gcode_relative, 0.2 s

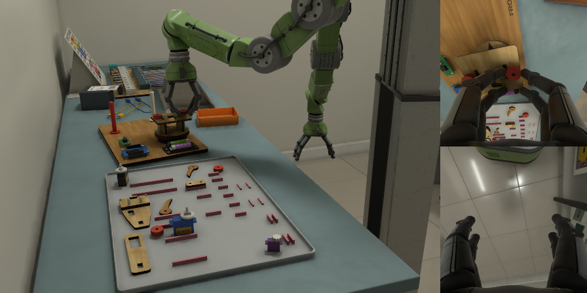R 71 -458 601, 0 0 -100, 99 13 0, 126, tips 18 -74 147, 18 74 147, -18 74 147, -18 -74 147. L 528 -28 925, -3 10 -99, -97 -24 1, 23, tips 18 19 147, 18 -20 147, -18 -18 146, -18 19 146. Base. Camera 314 1284 1314, 8 -93 -36, -100 -7 -3

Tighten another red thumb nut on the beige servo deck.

T2 G91 G1 X0.0 Y0.0 Z0.0 A0.0 B0.0 C0.0 S24.0
T2 M100 (thumb) 0.0 -1.6 1.1
T2 M100 (index) 0.0 -0.7 1.1
T2 M100 (middle) 0.0 4.9 2.0
T2 M100 (ring) 0.0 -4.8 2.0
